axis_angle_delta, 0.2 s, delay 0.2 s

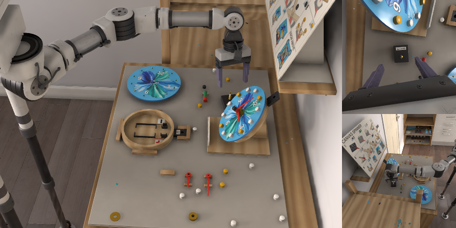R 851 234 103, 5 -23 -97, -95 -30 2, 84. Base. Camera 658 -942 1089, -1 72 -70, 100 1 -1

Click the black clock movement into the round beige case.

position: 0.0 -0.2 -0.8; rotation: -0.13 -0.27 -0.95 7.1
